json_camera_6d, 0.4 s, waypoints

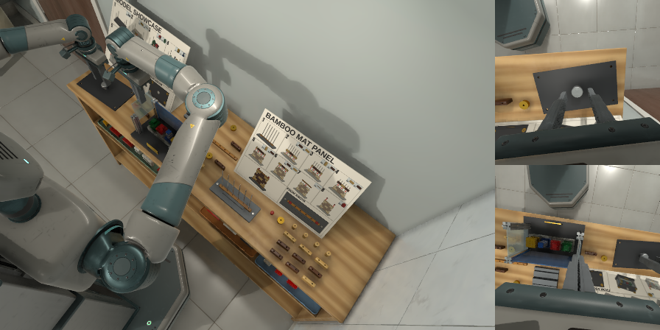R -386 -241 1154, -8 44 89, -77 -60 23, 2. L -609 -359 1331, -9 45 89, -81 -55 19, 50. Base. Camera 1141, 9 -44 -89
{"right": {"position": [-0.386, -0.241, 1.154], "rotation": [-0.638, 0.665, -0.389, -0.766, -0.602, 0.227], "gripper": 0.002}, "left": {"position": [-0.609, -0.359, 1.331], "rotation": [-0.576, 0.706, -0.412, -0.812, -0.550, 0.194], "gripper": 0.050}, "base": [0.000, 0.000, 0.000]}

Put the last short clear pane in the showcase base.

{"right": {"position": [-0.392, -0.213, 1.208], "rotation": [-0.638, 0.666, -0.388, -0.766, -0.602, 0.226], "gripper": 0.000}, "left": {"position": [-0.609, -0.359, 1.332], "rotation": [-0.577, 0.705, -0.412, -0.812, -0.551, 0.193], "gripper": 0.050}, "base": [0.000, 0.000, 0.000]}
